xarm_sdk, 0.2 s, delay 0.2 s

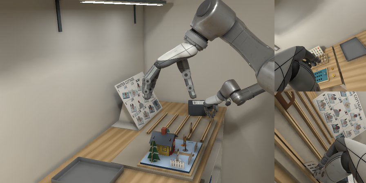R 366 -598 866, -10 -36 -93, 97 -26 0, 0, tips 17 41 134, 18 56 136, 7 47 75, -10 43 67. L 589 250 1249, 0 0 -100, -100 0 0, 104, tips 9 10 133, 25 -112 135, 6 -113 135, -11 -113 131. Base. Camera 574 996 1465, 14 -95 -27, -99 -13 -3
right.set_servo_cartesian([365.9, -598.3, 865.9, 180.0, 22.1, 75.0])
right.set_gripper_position(0)
right.move_thumb(17.0, 41.1, 134.1)
right.move_index(18.0, 56.5, 135.6)
right.move_middle(6.8, 47.1, 74.9)
right.move_ring(-10.4, 43.4, 66.9)
left.set_servo_cartesian([589.2, 250.1, 1248.6, 179.9, 0.0, -90.0])
left.set_gripper_position(850)
left.move_thumb(8.8, 10.0, 133.1)
left.move_index(24.9, -112.4, 134.9)
left.move_middle(6.5, -112.6, 135.3)
left.move_ring(-11.3, -113.2, 131.3)
base.move(0.0, 0.0, 0.0)

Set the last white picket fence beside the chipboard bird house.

right.set_servo_cartesian([391.1, -543.0, 886.5, 179.2, 21.7, 91.1])
right.move_thumb(17.9, 46.1, 132.7)
right.move_index(19.0, 50.6, 133.8)
right.move_middle(6.8, 48.1, 71.8)
right.move_ring(-10.4, 44.4, 64.0)
left.set_servo_cartesian([589.0, 250.5, 1248.6, 179.9, -0.1, -90.0])
base.move(0.1, 0.1, 0.0)
